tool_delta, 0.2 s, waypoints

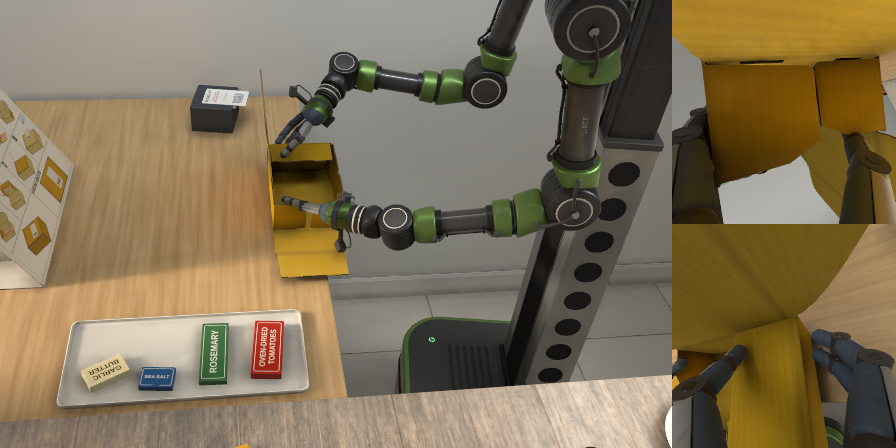R -73 1012 1498, -64 70 -32, -10 33 94, 71, tips 0 -50 146, 12 39 146, -12 39 147. L 11 1036 1323, -46 35 82, -89 -25 -39, 126, tips 0 74 146, 12 -74 146, -12 -73 147. Base. Camera 1096, 3 64 77, 100 -5 0

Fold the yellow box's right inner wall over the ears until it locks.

R500500501499500499495t500506500i500501501m500500500 L509495503501500495490t500491503i500500500m500501500 B500500500
